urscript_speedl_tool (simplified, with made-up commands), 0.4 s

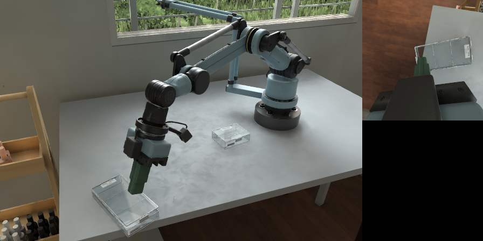R -99 471 516, -27 92 -28, -64 5 77, 0. Camera 575, 0 51 86, 100 0 0

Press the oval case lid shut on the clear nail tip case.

speedl(in_tool([-0.035, -0.017, 0.087, 0.01, 0.00, 0.00]), a=5)
rq_move(255)
